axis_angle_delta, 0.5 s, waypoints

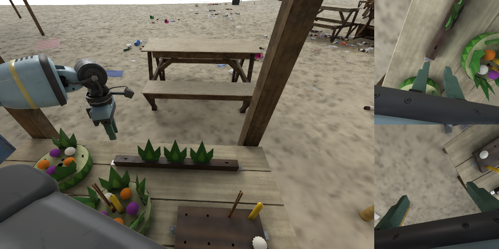R 325 -327 335, 0 0 -100, 0 100 0, 110. L 423 422 169, -8 -7 -99, -81 -57 11, 28. Base. Head 23 42. Camera 153 32 570, 69 29 -67, 39 -92 0

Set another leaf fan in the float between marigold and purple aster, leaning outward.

right position: 0.0 0.0 0.0; rotation: 0.88 -0.46 -0.12 0.1
left position: 6.1 -9.7 -2.0; rotation: -0.25 0.53 -0.81 19.0
